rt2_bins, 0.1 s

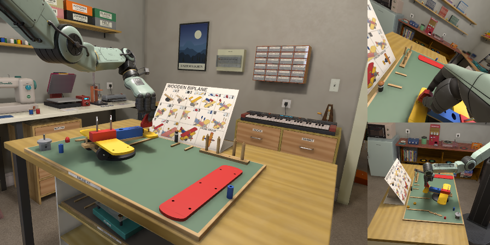R 490 -501 142, 1 -12 -99, -97 -24 2, 0, tips 19 45 148, 21 70 150, 8 54 76, -14 51 67. Base. Camera -401 -254 332, 89 -41 -22, -41 -91 5

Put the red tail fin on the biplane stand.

0 128 128 127 127 128 127 255 128 128 128 128 128 128 128 128 128 128 128 128 128 128 128
